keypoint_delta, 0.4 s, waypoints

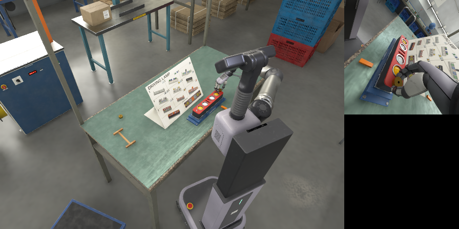R 343 1018 1176, 1 100 0, -88 1 -48, 25, tips 13 21 105, 20 58 106, 6 58 105, -8 34 55. Base. Camera 1915, 1 74 68, 100 -1 0

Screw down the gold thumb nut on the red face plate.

R500500500477499499521499500t500504499i500494500m500494500r500500500 B500500500
